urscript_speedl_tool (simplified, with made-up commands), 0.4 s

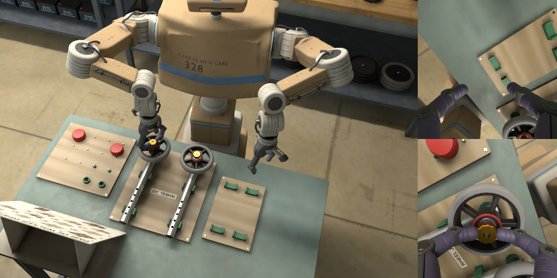R -193 1249 891, 1 100 0, 71 0 71, 21, tips 0 -19 130, 0 18 131. L 192 1173 753, 0 100 0, -73 0 -68, 57, tips 0 37 146, 0 -36 147. Base. Camera 1344, 1 81 59, 100 -1 0

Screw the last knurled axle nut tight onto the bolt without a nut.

right: speedl(in_tool([-0.004, -0.003, 0.000, 0.00, 0.00, 1.91]), a=5)
right: rq_move(243)
right: set_thumb([0.000, 0.000, 0.000])
right: set_index([0.000, 0.000, 0.000])
left: speedl(in_tool([0.000, 0.000, 0.000, 0.00, 0.00, 0.00]), a=5)
left: rq_move(139)
left: set_thumb([0.000, 0.000, 0.000])
left: set_index([0.000, 0.000, 0.000])
set_base([0.000, 0.000, 0.000])
